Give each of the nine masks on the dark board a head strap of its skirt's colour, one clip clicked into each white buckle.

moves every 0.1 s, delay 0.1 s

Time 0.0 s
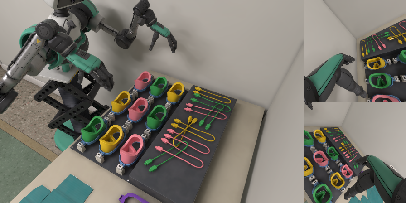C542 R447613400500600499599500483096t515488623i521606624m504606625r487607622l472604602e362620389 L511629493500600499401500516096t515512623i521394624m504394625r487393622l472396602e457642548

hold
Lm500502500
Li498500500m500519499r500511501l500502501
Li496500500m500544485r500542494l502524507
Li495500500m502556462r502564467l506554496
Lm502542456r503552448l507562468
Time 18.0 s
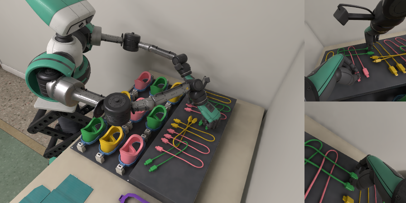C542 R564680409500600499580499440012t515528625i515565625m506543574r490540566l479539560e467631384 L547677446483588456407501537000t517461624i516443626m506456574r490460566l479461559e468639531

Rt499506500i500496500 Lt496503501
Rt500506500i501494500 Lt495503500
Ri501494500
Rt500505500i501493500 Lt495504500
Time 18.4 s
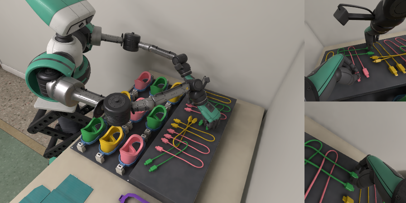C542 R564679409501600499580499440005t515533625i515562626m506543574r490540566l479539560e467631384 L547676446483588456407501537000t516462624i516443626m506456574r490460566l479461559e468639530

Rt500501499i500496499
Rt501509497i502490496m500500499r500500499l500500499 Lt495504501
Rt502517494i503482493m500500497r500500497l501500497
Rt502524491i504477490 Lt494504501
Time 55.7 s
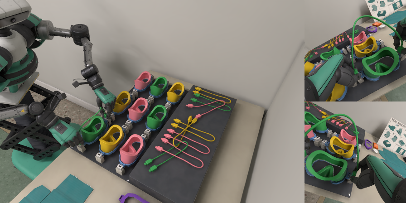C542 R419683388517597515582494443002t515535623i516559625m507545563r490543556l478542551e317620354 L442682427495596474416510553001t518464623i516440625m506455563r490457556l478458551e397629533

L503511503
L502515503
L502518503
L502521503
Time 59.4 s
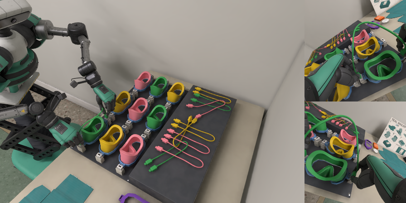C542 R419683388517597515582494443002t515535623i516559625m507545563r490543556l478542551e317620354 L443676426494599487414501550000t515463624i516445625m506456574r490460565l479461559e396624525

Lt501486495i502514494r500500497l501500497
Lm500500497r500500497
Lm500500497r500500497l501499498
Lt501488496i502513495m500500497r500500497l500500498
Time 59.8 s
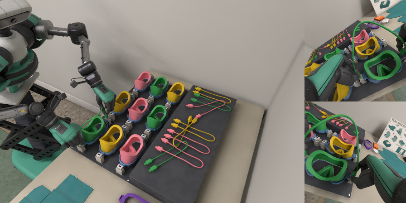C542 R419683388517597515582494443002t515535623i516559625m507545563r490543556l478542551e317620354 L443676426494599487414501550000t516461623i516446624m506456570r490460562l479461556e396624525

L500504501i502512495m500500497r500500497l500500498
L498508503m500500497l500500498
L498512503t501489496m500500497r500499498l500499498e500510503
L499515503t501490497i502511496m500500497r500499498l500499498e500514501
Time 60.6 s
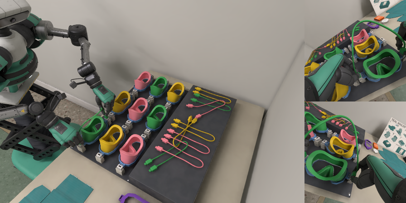C542 R419683388517597515582494443002t515535623i516559625m507545563r490543556l478542551e318620354 L442678427495599486414503550000t516461623i517446624m506455563r490459557l478459552e396628527

L500513501t500491497r500498499
L501505501
L501502500
L501502500t501490497i502511496
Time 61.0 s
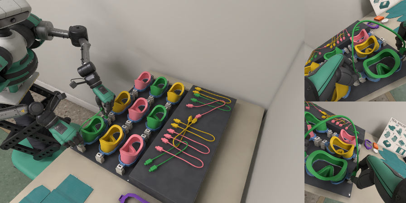C542 R419683388517597515582494443002t515535623i516559625m507545563r490543556l478542551e317620354 L442677427494599487414502550000t516461623i516446624m506455563r490457556l478458551e396628527

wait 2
R500503500500500501500t503524491i504476490 L500501500t500491497i501509496
R500502500t501506498i501494498 Lt500498499i500502499m500500502r500501502l500501501
R500501500t500499500i500501500 L500500500t499508500i499492500m500500505r500501504l500501503
R500499500t500499500i499501500 L500499500t500514501i499486501m500501510r500502509l500501505
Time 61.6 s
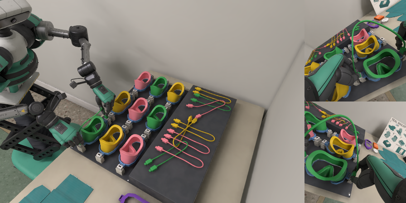C542 R419683388517598515582495443003t515534624i516560625m507545563r490543556l478542551e317620354 L442677427494599487414501550000t516462623i516445625m506455563r490458557l478459551e396628527

R500497500t500498500i499501500 L501496500t500514501i499485501l501501505
R499494500t500498500i499502500 L501491501t500509501i499491501r500501505l500501503
R498485499t500496500i499504500m500500502r500499502l500499501 L501482502t500503500i500498500m500501503r500500502l500500502
R498475497t500496500m500497504r500500504l501498505 L502472504l500500502
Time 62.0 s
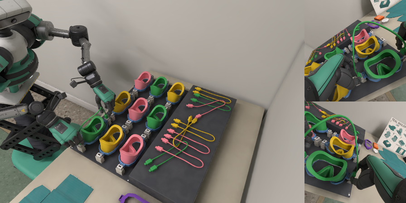C542 R419682388516598515582495443007t515531624i515563626m507545563r490543556l478542551e316620354 L442675427494599487413501550017t515476624i515430626m506456573r490459565l478460557e396627527

R497462495m500500505r500499505l501499504 L503461505i500501500r500500501
R496453494m500498506r500499503l501498504e488499502 L504454506e500477503
R496446494t500500501m499500507r500497504l500499504 L504448506l501500501
R496445494500500499500 L504447507
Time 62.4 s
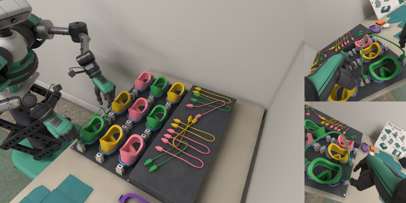C542 R418666386516598515582495442011t515528624i515566626m507543569r490542561l479539555e312619354 L443659429494599487414501550016t516475624i515431626m506457574r490459566l478460559e396618528

R497456495m500501504r500499504l500501503 L503458506
R498470496r500500502l501500502 L502472504l500501501
R499485498r500500502 L501487501
L501495500
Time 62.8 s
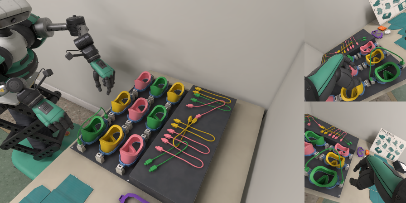C542 R417650384517597515581494442011t515528625i515566626m507543574r490540565l479539559e311618355 L444644431494599487414501550016t516475624i515431626m506457574r490459566l479461560e396613528

Rr500500501
hold
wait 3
B502499500
B507498500
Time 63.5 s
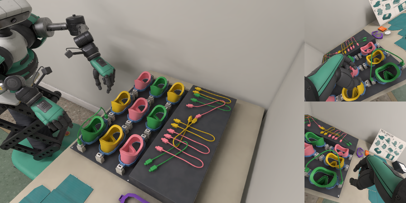C542 R417650384517597515581494442011t515528625i515566626m507544574r490540566l479539559e311618355 L445644431494599487414501550016t516475624i515431626m506457574r490459566l479461560e396613528

B513496500
B519494501
B523492501
B528490501
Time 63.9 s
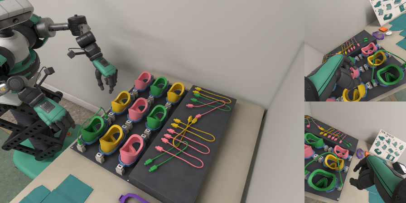C542 R422649382517597515582494442011t515528625i515566626m507544574r490540566l479539559e318618352 L450643430494599487414501550016t516475624i515431626m506457574r490459566l479461560e403613526

B532489501
B535488501
B538487501
B541486502
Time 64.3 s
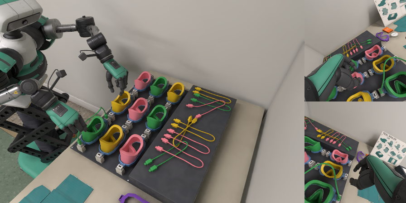C542 R435650378517597515582494443011t515528625i515566626m507544574r490540566l479539559e332618348 L463644425494599487413501550016t516475624i515431626m506457574r490459566l479461560e416613521

B543486502
B544486502
B544485501
B544485501
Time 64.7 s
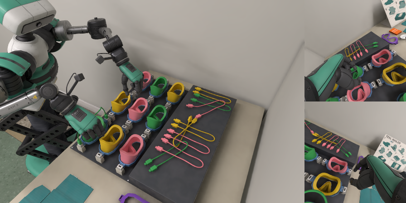C542 R453650373517597515582494443011t515528625i515566626m507544574r490540566l479539559e350618342 L481644420494599487413501550016t516475624i515431626m506457574r490459566l479461560e433613516

B543485501
B541486502
B539487502
B536488501
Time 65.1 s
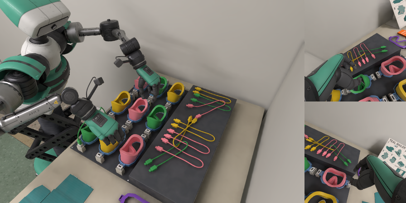C542 R471650367517597515582494443011t515528625i515566626m507544574r490540566l479539559e367618336 L498644415494599487413501549016t516475624i515431626m506457574r490459566l479461560e450613511

B532489501
B528491501
L498499500 B523493501
B519494500
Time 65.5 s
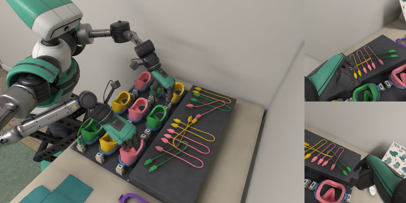C542 R483650364517597515582495444011t515528625i515566626m507544574r490540566l479539559e379618333 L511644411494599487413501549016t516475624i515431626m506457574r490459566l479461560e461613507

B513495501
B508497500
hold
hold
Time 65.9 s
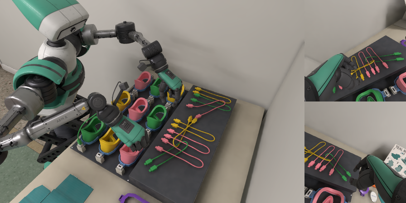C542 R489650362517597515582495444011t515528625i515566626m507544574r490540566l479539559e383618331 L516644410494599487413501549016t516475624i515431626m506457574r490459566l479461560e465613506

hold
hold
hold
R506502505500501500500 L502501506500499500500
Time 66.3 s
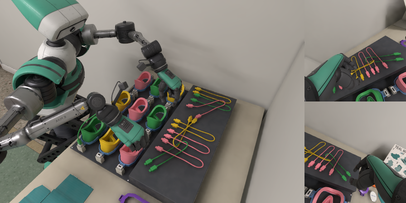C542 R488650362517597515582494444011t515528625i515566626m507544574r490540566l479539559e383618331 L515644410494599487413501549016t516475624i515431626m506457574r490459566l479461560e465613506

R512504512499502501500 L504501514
R524507524498504502500 L509503528500497500500
R534511533498507503500 L513505539499496501500
R543514541498508503500 L517506549499494501500
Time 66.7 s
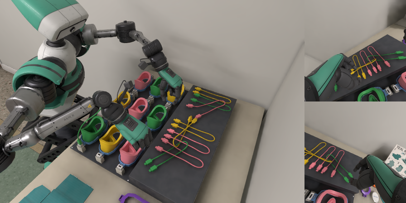C542 R494651368516598513580495441011t515528625i515566626m507544574r490540566l479539559e399621331 L517644417494599487411501546016t516475624i515431626m506457574r490459566l479461560e466615514

R546516544497509504500 L519507554500494501500e497505542
R547516545497509504500 L519507557500493501500e495504542
R547515546497509504500e577512538 L518507557500494501500e492505541
R547515546497509504500e569509545 L518507557500494501500e491507539
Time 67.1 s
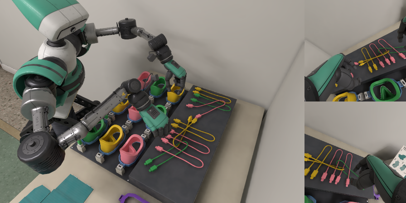C542 R513658385512599508572497431011t515528625i515566626m507544574r490540566l479539559e432627341 L525647438495599485408501538016t516475624i515431626m506457574r490459566l479461560e464618531

R548515546497509503500e562506551 L518506557500494500500e490506536
R548517546498509504500e555506557 L518507557499493500500e488507534
R548516546498509504500e549503563 L518507557499493501500e487506531
R548516546498509504500e542500569 L518506557500493501500
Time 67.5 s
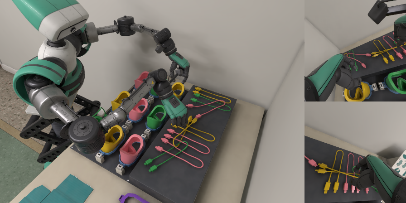C542 R531664403506600503563498423011t515528625i515566626m507544574r490540566l479539559e455629364 L532650461496599484405501530016t516475624i515431626m506457574r490459566l479461560e459620545

R546517544498508503500 L518508556500494501500
R542517539498507503500 L517506550500495500500
R536517534499507502500 L514505543500495500500
R527515525499505501500 L510503532500496500500
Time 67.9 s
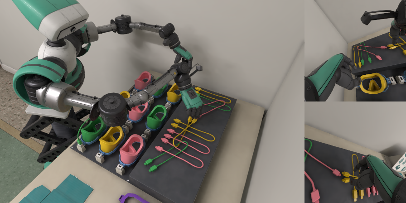C542 R549671420501600500554499416011t515528625i515566626m507544574r490540566l479539559e466629394 L539653482496598483403500522016t516475624i515431626m506457574r490459566l479461560e455622553

R518512516500503500500 L507502523500497500500
R510507507 L503501512
L501500504
hold
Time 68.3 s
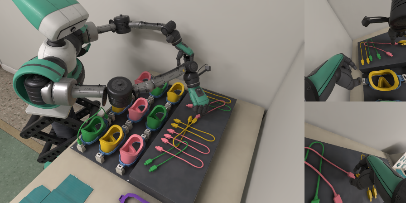C542 R555675426500600499551499414011t515528625i515566626m507544574r490540566l479539559e467628406 L542654491497598483402500519016t516475624i515431626m506457574r490459566l479461560e453623555

hold
R500499499500500500500
hold
hold
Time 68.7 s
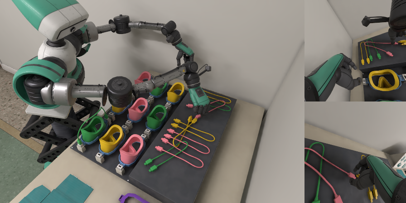C542 R555674426500600499551499414011t515528625i515566626m507544574r490540566l479539559e467628406 L542654490497598483402500519016t516475624i515431626m506457574r490459566l479461560e453623555

hold
hold
hold
L499499500
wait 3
R499502499
R499505499499500500500
R499508498
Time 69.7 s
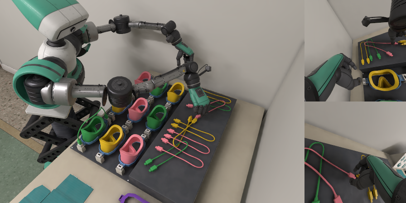C542 R555675426500600499551499414011t515528625i515566626m507544574r490540566l479539559e467629406 L541654490497598483402500519016t516475624i515431626m506457574r490459566l479461560e453623555

R500509499499500499500
R500509499
R499508499
R499505499
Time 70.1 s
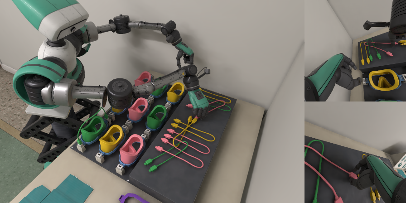C542 R555679425501600498551498414011t515528625i515566626m507544574r490540566l479539559e467631405 L541654490497598483402500519016t516475624i515431626m506457574r490459566l479461560e453623555

R500503500
R500503501
hold
hold
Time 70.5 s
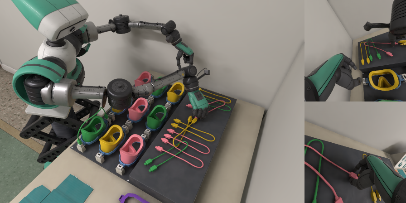C542 R555679425501600498551497414011t515528625i515566626m507544574r490540566l479539559e466631406 L541654490497598483402500519016t516475624i515431626m506457574r490459566l479461560e453623555

Rt501506500i501494500
hold
Rt500506500
Rt500506500i501492500
Rt500501500
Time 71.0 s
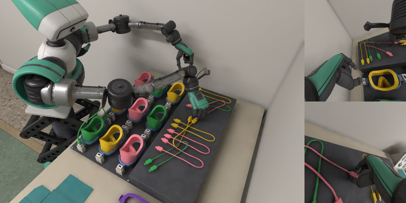C542 R555679425502600498551497414004t515534625i515563626m507544574r490540566l479539559e467631406 L541654490497598483402500519016t516475624i515431626m506457574r490459566l479461560e453623555

Rt500504498i501494498
R499504501t501508497i502490496m500500498r500501498l500501498
Rt501513496i502487495m500500497r500500497l501500497
R499501501t501512496
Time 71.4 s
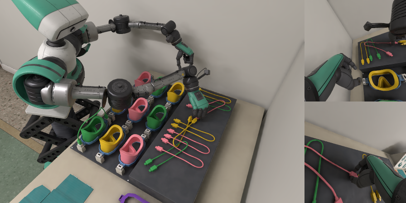C542 R555679425502600497551497414003t515535624i516561626m507544572r490540564l479539558e467631405 L541654490497598483402500519016t516475624i515431626m506457574r490459566l479461560e453623555

R499496502t501512496m500500497r500500497l501500497
R499487502m500500497r500500497
R498474501499500500500m500500497l500500498
R493460502496502498500m500500497r500500497l500500498
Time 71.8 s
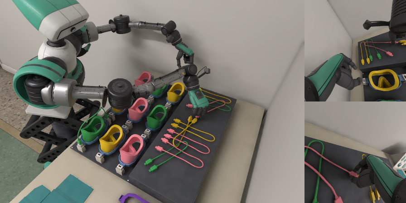C542 R555674425501600497551497414002t515535624i515561626m507544569r491540561l479539555e467629405 L542654490497598483402500519016t516475624i515431626m506457574r490459566l479461560e453623555

R487448504493503496500e502478494
R483439507490505495500m500500497r500501497l500501498e500473498
R481435507488506494500e499471502 L500500499
R480433508487506494500m500500497r499501498l500501498e498470508 L502503494
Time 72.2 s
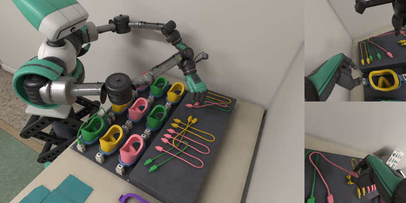C542 R549652427508599485545483412002t515535624i515561626m507544566r491541558l479540553e467620404 L541654490497598483402500519016t516475624i515431626m506457574r490459566l479461560e453623555

R480432508487506495500e495461513 L505509486
R479432509487506495500e489444518 L509517474
R479433509486506495500m500501498r500501499l500501499 L513525461
R480434507486506495500e476442529 L516529453
